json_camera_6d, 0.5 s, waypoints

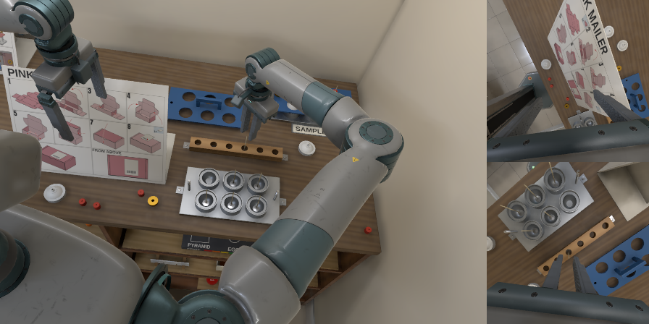R 15 -90 1059, -12 55 83, -65 -68 35, 26. L -365 -112 810, -11 54 83, 32 -77 55, 128. Base. Camera 950, 12 -54 -84
{"right": {"position": [0.015, -0.090, 1.059], "rotation": [-0.749, 0.496, -0.438, -0.650, -0.675, 0.347], "gripper": 0.026}, "left": {"position": [-0.365, -0.112, 0.810], "rotation": [-0.941, -0.327, 0.083, 0.318, -0.774, 0.547], "gripper": 0.128}, "base": [0.000, 0.000, 0.000]}

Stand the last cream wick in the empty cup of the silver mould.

{"right": {"position": [0.011, -0.072, 1.091], "rotation": [-0.748, 0.507, -0.428, -0.653, -0.676, 0.341], "gripper": 0.026}, "left": {"position": [-0.364, -0.112, 0.810], "rotation": [-0.941, -0.327, 0.084, 0.318, -0.774, 0.547], "gripper": 0.128}, "base": [0.000, 0.000, 0.000]}
